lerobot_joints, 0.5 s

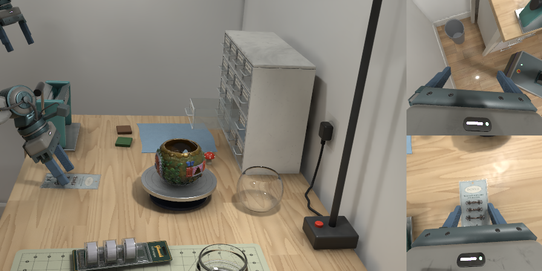R joints -18 2 114 -21 -76 51, 394 -328 23, 34 -37 -86, -75 -66 0, 62. L joints 36 14 72 37 -99 113, 704 288 177, 17 -40 -90, -93 -37 -1, 110. Torso joints 840. Camera -300 -1219 614, 75 53 -39, 60 -80 7
{"right_j1.pos": -18.1, "right_j2.pos": 2.2, "right_j3.pos": 114.4, "right_j4.pos": -20.8, "right_j5.pos": -76.3, "right_j6.pos": 50.8, "right_grip.pos": 57, "left_j1.pos": 36.1, "left_j2.pos": 14.0, "left_j3.pos": 72.0, "left_j4.pos": 36.5, "left_j5.pos": -98.9, "left_j6.pos": 113.0, "left_grip.pos": 100, "t1.pos": 840.1}

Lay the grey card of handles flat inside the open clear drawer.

{"right_j1.pos": -18.2, "right_j2.pos": 2.1, "right_j3.pos": 113.5, "right_j4.pos": -20.9, "right_j5.pos": -75.5, "right_j6.pos": 51.1, "right_grip.pos": 53, "left_j1.pos": 36.1, "left_j2.pos": 14.0, "left_j3.pos": 72.0, "left_j4.pos": 36.6, "left_j5.pos": -98.9, "left_j6.pos": 113.0, "left_grip.pos": 100, "t1.pos": 840.1}
